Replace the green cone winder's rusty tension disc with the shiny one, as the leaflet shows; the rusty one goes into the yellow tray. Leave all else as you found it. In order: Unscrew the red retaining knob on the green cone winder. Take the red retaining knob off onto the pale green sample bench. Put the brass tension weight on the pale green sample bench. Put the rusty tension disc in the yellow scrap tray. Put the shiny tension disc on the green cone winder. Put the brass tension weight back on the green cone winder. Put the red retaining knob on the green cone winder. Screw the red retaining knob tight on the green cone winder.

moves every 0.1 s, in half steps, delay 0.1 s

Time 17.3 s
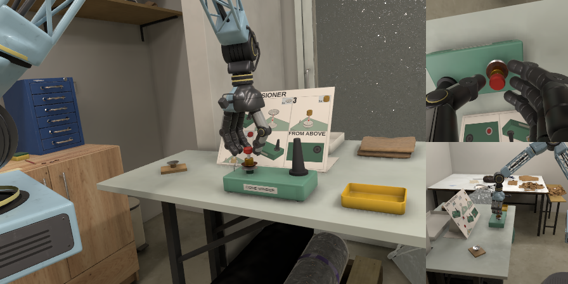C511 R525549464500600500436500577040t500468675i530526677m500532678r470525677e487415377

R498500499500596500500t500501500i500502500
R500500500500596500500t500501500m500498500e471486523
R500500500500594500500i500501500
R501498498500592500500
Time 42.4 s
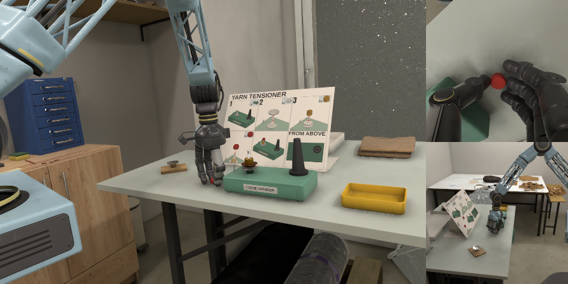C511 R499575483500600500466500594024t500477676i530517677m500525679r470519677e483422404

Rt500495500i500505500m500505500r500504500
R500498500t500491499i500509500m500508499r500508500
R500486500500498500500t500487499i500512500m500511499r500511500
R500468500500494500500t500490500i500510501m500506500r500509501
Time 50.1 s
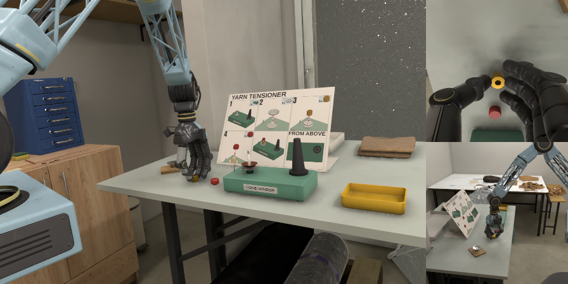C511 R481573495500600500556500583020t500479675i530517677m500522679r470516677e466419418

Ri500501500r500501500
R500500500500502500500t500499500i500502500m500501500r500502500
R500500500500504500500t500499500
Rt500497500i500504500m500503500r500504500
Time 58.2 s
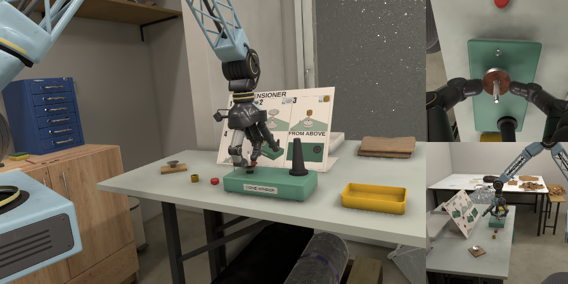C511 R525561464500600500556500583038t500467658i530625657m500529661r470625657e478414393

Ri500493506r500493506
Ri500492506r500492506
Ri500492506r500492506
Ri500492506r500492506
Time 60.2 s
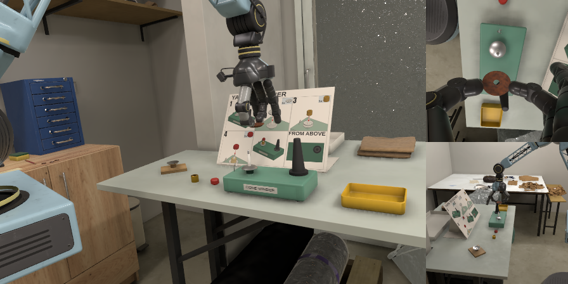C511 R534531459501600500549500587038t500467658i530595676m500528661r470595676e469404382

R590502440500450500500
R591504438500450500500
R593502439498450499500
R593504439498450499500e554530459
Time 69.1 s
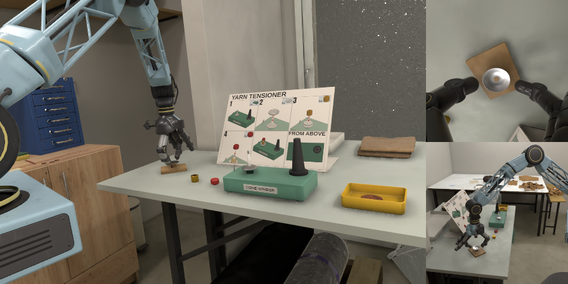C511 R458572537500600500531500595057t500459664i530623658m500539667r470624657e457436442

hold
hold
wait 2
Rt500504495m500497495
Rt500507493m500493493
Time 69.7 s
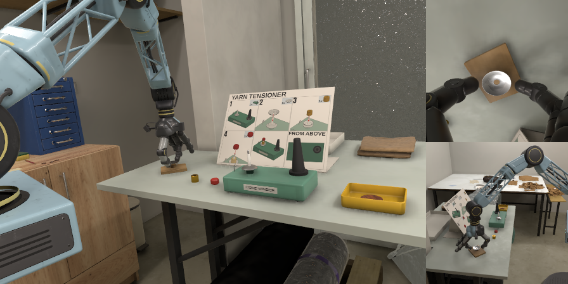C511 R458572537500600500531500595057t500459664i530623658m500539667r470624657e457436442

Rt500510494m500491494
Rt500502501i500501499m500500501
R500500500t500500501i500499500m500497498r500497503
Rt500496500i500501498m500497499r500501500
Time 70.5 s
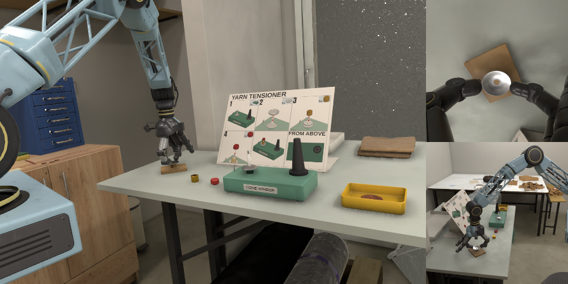C511 R458572537500600500531500595041t500465658i530619662m500530660r470625657e457436442

Rm500499500
Rt500503499i500504496m500496498r500500499
Rt500505498i500501500m500493497r500497503
Rt500506498i500496503m500492497r500493506
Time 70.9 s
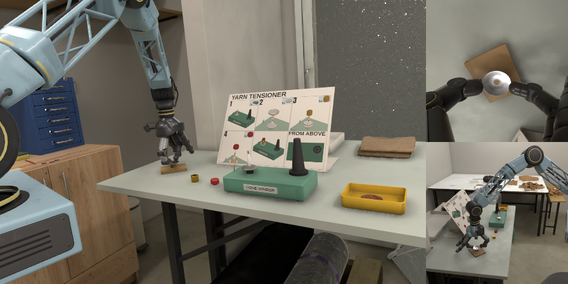C511 R458572537500600500531500595038t500467658i530619662m500529660r470622659e457436442

Ri500493505r500492506
Ri500492506r500491506
Ri500492505r500493505
Ri500492505r500492505
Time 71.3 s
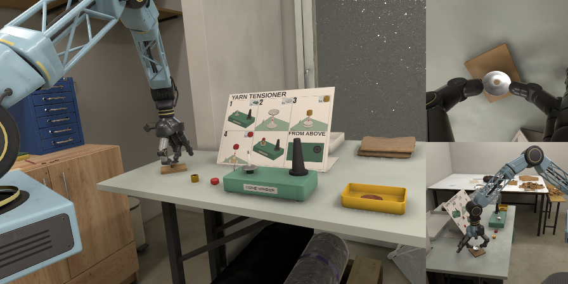C511 R458572537500600500531500595038t500467658i530612667m500529660r470611668e457436442

Ri500492505r500492505
R500494500i500492505
R500482500r500495503
R500466500
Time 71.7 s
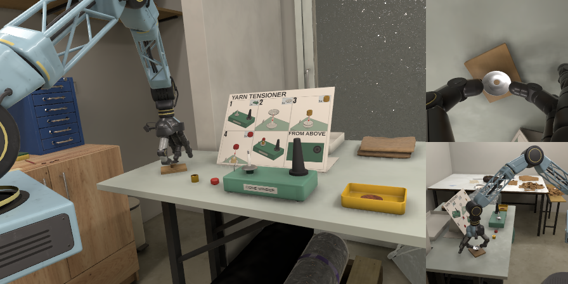C511 R458572537500600500531500595038t500467658i530603673m500529660r470604672e457436442

R501454498r500497502
R501436498500502500500
R502416496
R509404487500504500500r500501499
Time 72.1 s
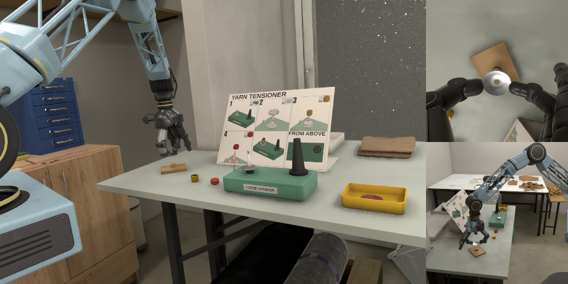C511 R458562537500600500532500595038t500467658i530600675m500529660r470601674e455431439

R523402474500506500500e503454449
R541414458499508502500
R556434444499508502500r500498501
R565458431497508501500
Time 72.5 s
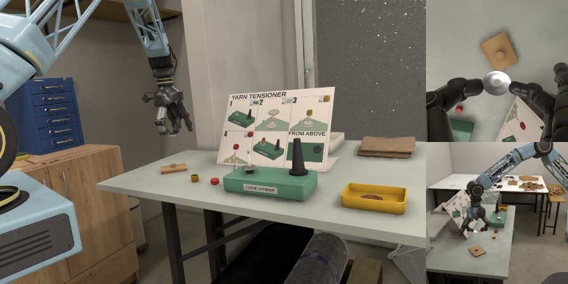C511 R464540530500600501536499593038t500467658i530600675m500529660r470601674e456418424

R571480425498508499500
R574492422500510500500
R575498420499510502500
R577500421497508501500
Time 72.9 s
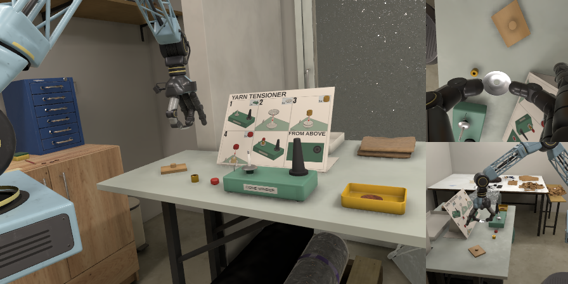C511 R477536516500600501542499591038t500467658i530600675m500529660r470599675e458413414

R574500422498508499500
R573500421500508500500
R574498419500508500500
R575500420497510501500e519488456
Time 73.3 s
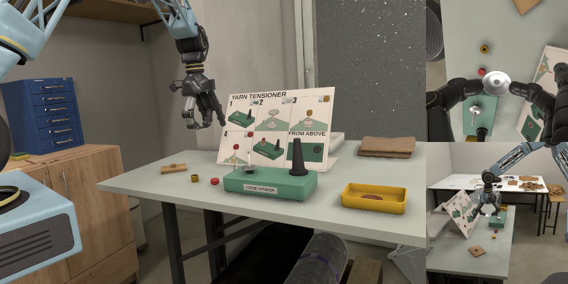C511 R494536498500600501547499588038t500467658i530600675m500529660r470599675e460408404

R574500422497510501500e519492456
R574500422500508500500
R575500420500508500500
R572500426498506499500
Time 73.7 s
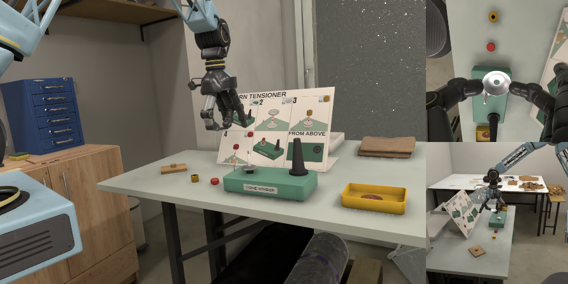C511 R510536481500600501553500585038t500467658i530600675m500529660r470599675e464406394

R565502431498504499500
R551504444498504499500
R538508459
R521508477
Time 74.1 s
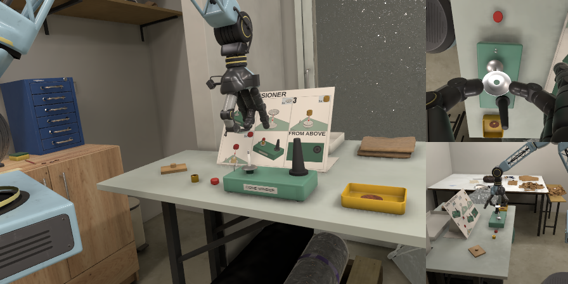C511 R525537465500600500557500582038t500467658i530600675m500529660r470599675e467405386

R509504491
hold
hold
R496518503
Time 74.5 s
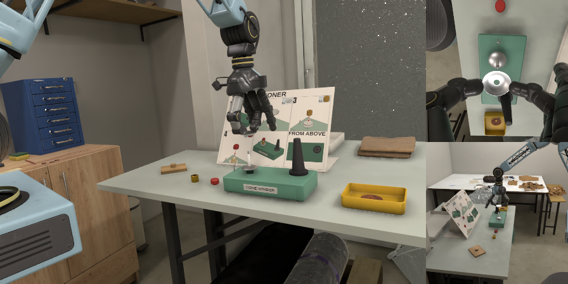C511 R527538463500600500557500582038t500467658i530600675m500529660r470599675e468405386

R493536505
R494546506
R495546504
R497538501
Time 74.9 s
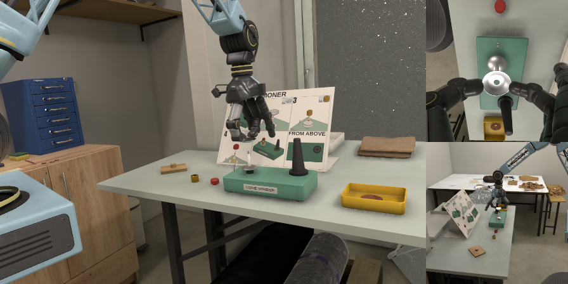C511 R526545464500600500557500582038t500467658i530600675m500529660r470599675e471408389

R499526502
R500518500
R500516500
R500518500
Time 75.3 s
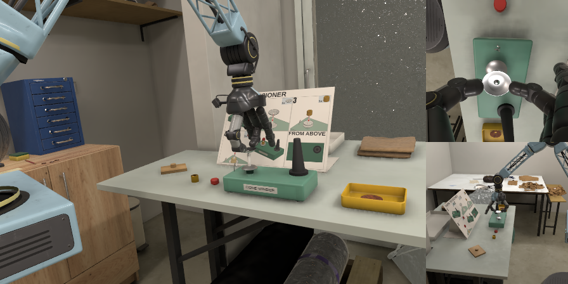C511 R525551464500600500557500582038t500467658i530600675m500529660r470599675e473410391

R500520500
R500526500
R500530500
R500530500
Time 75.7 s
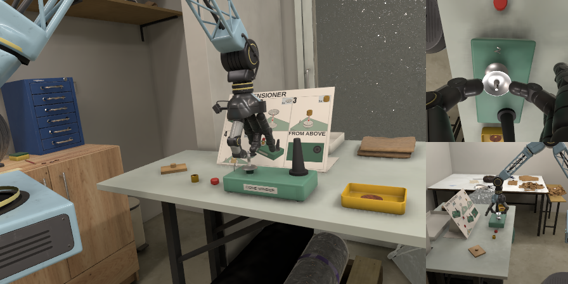C511 R525556464500600500557500582038t500467658i530600675m500529660r470599675e475412393

R500524500
R498514499
hold
hold
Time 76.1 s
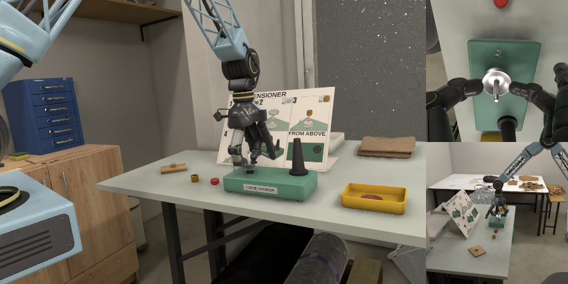C511 R525561465500600500557500582038t500467658i530600675m500529660r470599675e476413394

hold
Rt500503499m500496499
R500500500500502500500t500501500m500499500
Rt500499500m500501500
R500500500502502501500
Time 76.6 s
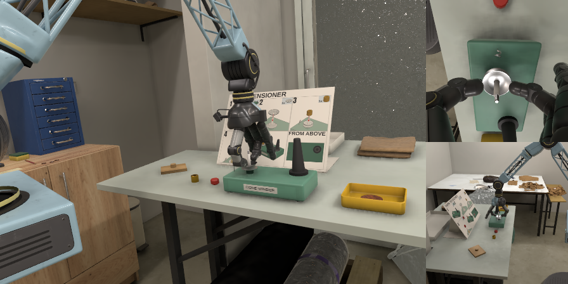C511 R525561464500600500557500582038t500467658i530600675m500529661r470599675e476413394

R500500500502504501500t500498500m500502500
R501498498500504500500t500497500i500503498m500503500r500503498
Rt500494502i500507496m500506501r500507496
R500498500500502500500t500492508i500514491m500509507r500515491
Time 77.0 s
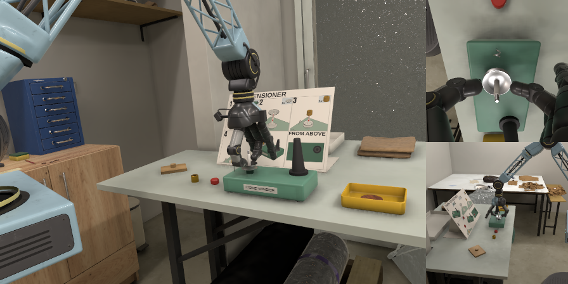C511 R525560464500600500559500581043t500465658i530601674m500531661r470600674e476413394

R500490500500498500500t500495506i500515490r500516489
R500478500500492500500i500513490r500514490
R500464500i500511491r500511491e493488483
R501454498t500499500i500508493r500508494e488484480
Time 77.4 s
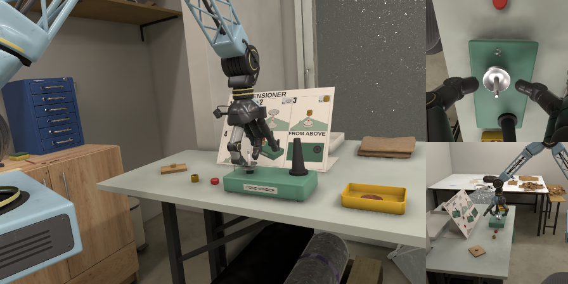C511 R525556465500600500557500582057t500459665i530619662m500540667r470619661e475411392

R500442500t500500499r500505496
R498434499i500503498
R500438500t500500501r500501499
R500452500t500500501
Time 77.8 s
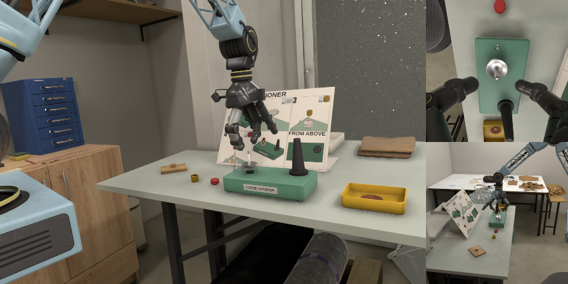C511 R525544464500600501557499582057t500459665i530625657m500540667r470625657e471408389

R500474500
R500492500r500502498
hold
hold
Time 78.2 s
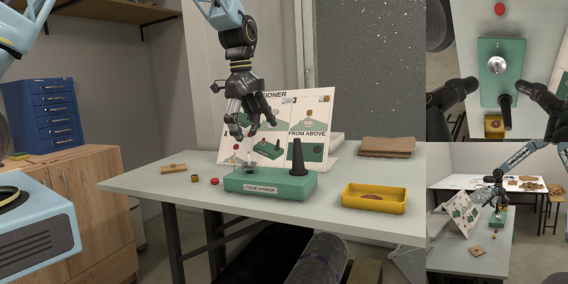C511 R525540464500600500557500582058t500458666i530625657m500540667r470623659e468406387

Rt500499500
Rt500493505i500495504m500507505r500498502
Rt500476511i500485511m500523511r500491507
Rt500464512i500479515m500539511r500480514
Rt500458505i500474515m500536506r500473515
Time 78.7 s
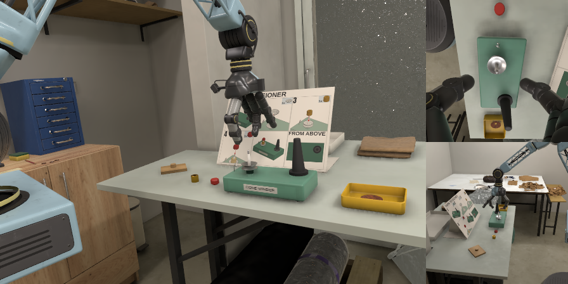C511 R525540464500600500557500582088t500444674i530615665m500556676r470616665e468406387

Ri500479511r500481509
Rm500510499
Rt500494499m500507499r500497501
Rt500497499m500505499
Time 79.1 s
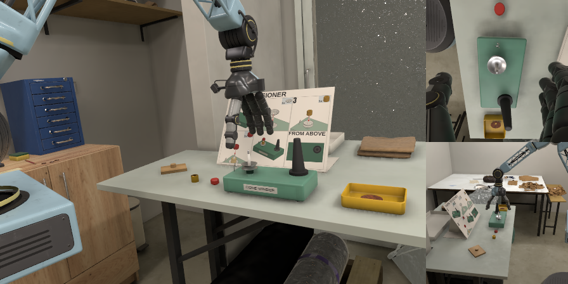C511 R525540464500600500557500582152t500410677i530592678m500586679r470592677e468406387

R497500501t500500499i500497500m500499499r500497500
R485500510t500505499i500494500m500494499r500494500
R471500520t500508500i500492500m500491500r500491500
R460500528t500510500i500491500m500491500r500490500
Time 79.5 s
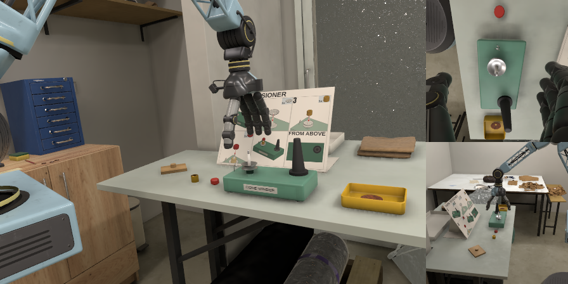C511 R523540466500600500557500582150t500412676i530586678m500585678r470586678e468405387

R453500531t500510500i500490500m500490500r500490500
R451498530t500509500i500490500m500489500r500490500
R451498530500498500500t500507500i500489500m500489500r500490500
R453500531t500506500i500489500m500489500r500489500
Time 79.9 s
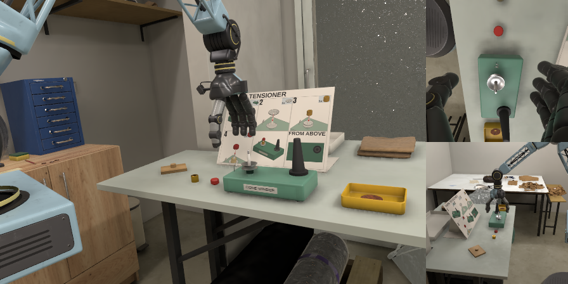C511 R513539473500600500557500582125t500423676i530574678m500572678r470573678e464405390

R452500533t500506500i500489500m500489500r500489500
R453500531t500507500i500489500m500489500r500489500
R453500531t500508499i500489500m500489500r500489500
R453500531t500509499i500489500m500489500r500489500
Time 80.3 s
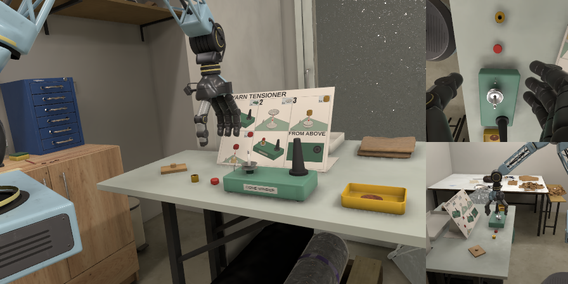C511 R502539480500600500556500583102t500431677i530558678m500556678r470558678e460404395

R453500531t500509500i500489500m500489500r500489500
R453502531t500510500i500488500m500488500r500488500
R453506531t500510500i500488500m500488500r500488500e496504516
R454512530t500511500i500488500m500488500r500488500
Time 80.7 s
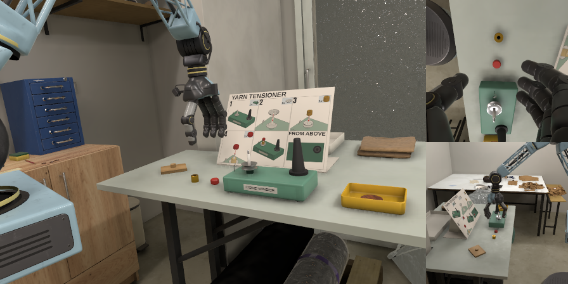C511 R492540487500600500556500583077t500442676i530544678m500543678r470544678e458405399

R457520529t500510500i500488500m500489500r500488500
R461530526t500510500i500495500m500495500r500495500
R470540522t500511500i500495500m500496500r500495500
R478548515t500512500i500497500r500497500
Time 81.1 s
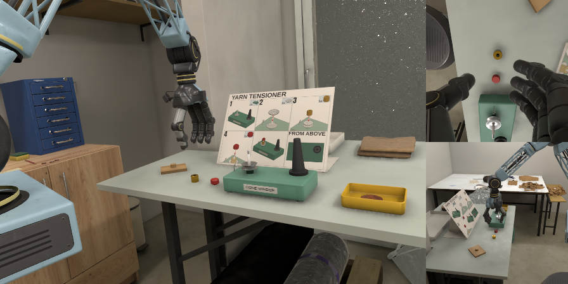C511 R484545493500600500556500583058t500452676i530535678m500534678r470535678e457406403

R484552509t500512500i500497500
R491552504t500502499i500498499m500498499r500497499
R498548504t500504499i500496499m500497499r500497499
R499544502t500503500i500499500m500499500r500499500
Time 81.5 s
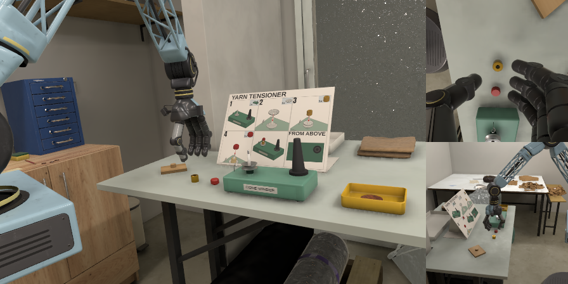C511 R481558495500600500556500583046t500462676i530531678m500531678r470531678e460412411

R500536500t500502500
R501520498t500504499i500499500m500499500r500499500
R501506498t500502500i500501500m500501500r500501500
Rt500502500
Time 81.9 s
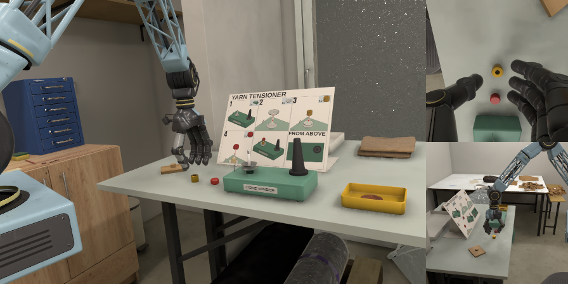C511 R481563495500600500556500583042t500465675i530530678m500530678r470530678e461414413

hold
R500502500i500499500m500498500r500498500
R500514500t500504500i500497500m500497500r500497500
R500530500t500502500i500499500m500499500r500499500
R501540498t500500501m500499500r500499500
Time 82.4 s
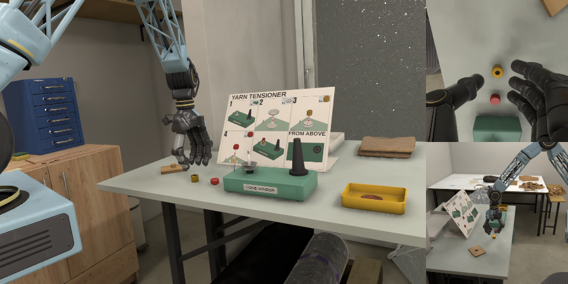C511 R481564495500600500556500583040t500467676i530530678m500530678r470530678e462414414

R501540498t500499500
R500534500t500503500i500499500m500499500r500499500
R499526502t500502500
R500514500
